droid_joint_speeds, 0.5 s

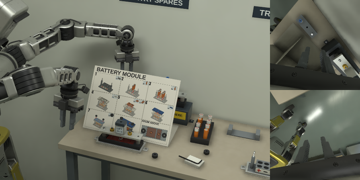R joints 117 1 -111 96 -62 78 12, 348 27 196, -5 -17 -98, 95 -30 0, 32. L joints 114 61 -122 58 -75 88 -70, 484 522 209, -1 0 -100, 90 43 -1, 28. Torso joints 477. Base. Camera 842 -1295 1078, -15 88 -46, 98 18 3

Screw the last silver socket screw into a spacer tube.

[0.00, 0.00, 0.00, 0.00, 0.00, 0.00, 0.00, 0.71, -0.40, 0.11, -0.07, 0.14, 0.03, -0.50, 1.38, 0.74, 0.000, 0.000, 0.000, 0.000]
